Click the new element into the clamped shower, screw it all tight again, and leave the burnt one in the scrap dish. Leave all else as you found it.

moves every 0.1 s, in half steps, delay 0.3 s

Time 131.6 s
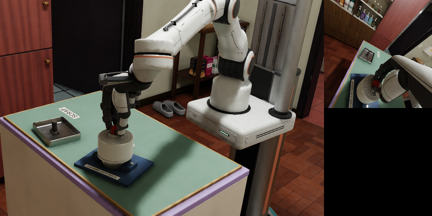C524 R478627506498600504452495588020t518546676i534586678m509589678r485561579l469559572e546551568

R500496504499524498500
R500496504499522498500t521535486i494479492m500481492
hold
R501498504498508501500
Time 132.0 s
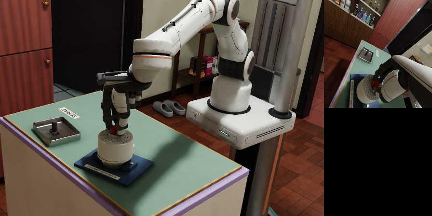C524 R478627506497600504457495590019t518546676i535586678m507588678r485561579l469559572e545553567

R501498504
hold
hold
R501496504t512518495i498489496m500491496
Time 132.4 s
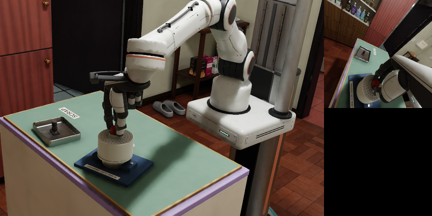C524 R478627506498600504465495593020t518546676i534586678m507588678r485561579l469559572e544556565

Rt500501500i500499500m500499500l500500501
R501492504t500499500i500501500m500501500l500500501
R502488506t501498500i499502500m500502500l501500500
R502476506500496500500t502498500i499502500m500503500l501500500
R502464506500488500500t501498500i499502500m500504500
R513450516500480500500t502493500i500508500m501508500r501497504l501498503
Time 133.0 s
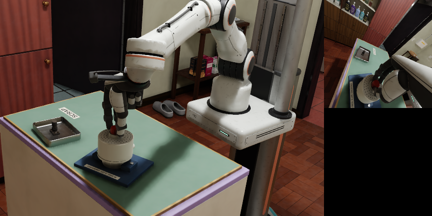C524 R478626506498600504466495594022t516545676i535587678m507588678r485561579l468559573e544556565

R526442533500472500500t503488501i500513500m501512500r500498504
R538436547500468500500t503484501i500516500m501516500r500497509l501497508
R546438557500468500500t502483500i500517500m501517500r500499506l501499505
R550442560500468500500t501483500i500517500m501517500
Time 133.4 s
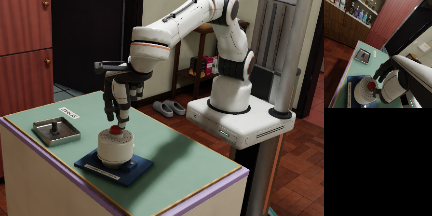C524 R478621506498600504460495592028t517542676i534590678m507592678r485561579l468559573e546551569

R547446559500470500500t501483500i500517500m501517500r500500503l501500502
R539456549502474499500t500482500i500517500m500517500r500500503l500500502
R529466536502480499500t500482500i500517500m500517500r500500503l500500502
R519478525502488499500t500482500i500516500m500517500r500500503l500500503
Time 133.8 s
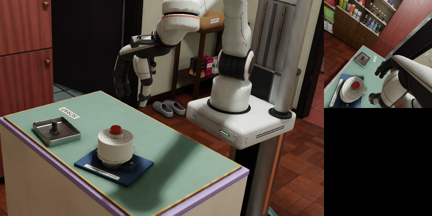C524 R488606518497600503436496577072t521520677i534613679m509614678r486558588l469556580e558534588

R510486515502494499500t500484499i500516499m500517499l501500502
R505494507t500487498i500512498m500513499r500499502
Rl501499501
Ri500503499
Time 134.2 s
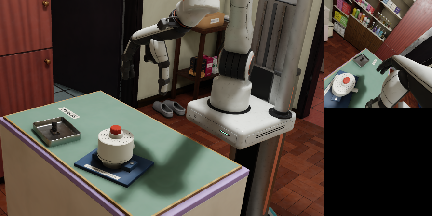C524 R495599527496600502425496566118t521497677i534636679m509637679r486558592l469556583e566527602

R499498503
hold
hold
hold
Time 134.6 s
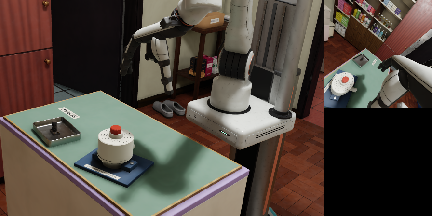C524 R496598527496600503424495565136t521484675i534648677m509649678r486557594l470555585e566527603

hold
hold
hold
hold
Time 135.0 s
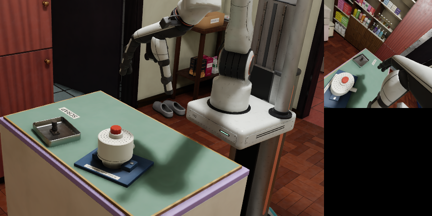C524 R495598527496600503424495565136t521484675i534649677m509649678r486557594l470555585e566527603

hold
hold
hold
hold
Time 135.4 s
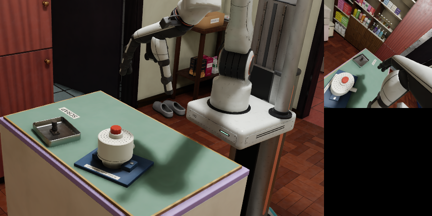C524 R496598527496600503424495565136t521484675i534649677m509649678r486557594l470555585e566527603

done
